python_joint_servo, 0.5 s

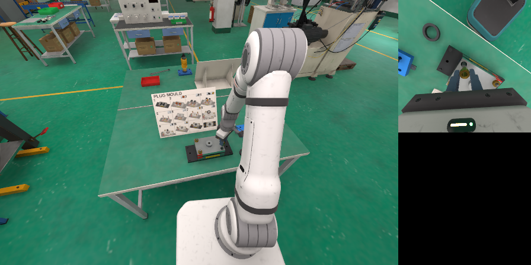R joints 5 28 126 1 26 -50, 478 -33 941, 0 0 -100, -70 71 0, 24. Torso joints 574. Base. Camera 1 144 1601, 64 -5 -76, -8 -100 0
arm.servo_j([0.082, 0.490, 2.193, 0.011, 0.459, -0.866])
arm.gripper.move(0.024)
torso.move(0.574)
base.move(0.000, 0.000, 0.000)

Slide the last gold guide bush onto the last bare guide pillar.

arm.servo_j([0.087, 0.513, 2.193, 0.003, 0.435, -0.864])
arm.gripper.move(0.001)
